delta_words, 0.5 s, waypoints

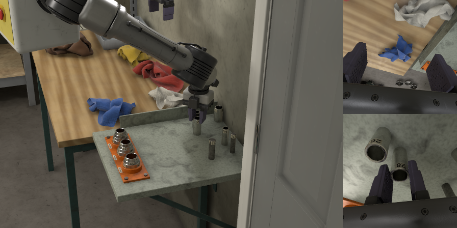R 98 988 1699, 0 100 0, 90 0 -43, 27. L -33 728 2023, 0 100 0, 51 0 -86, 94. Camera 1057, 0 50 87, 100 -1 0

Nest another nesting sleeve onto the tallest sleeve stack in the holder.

R up 28 away 1 tipaway 0 close 11 L right 0
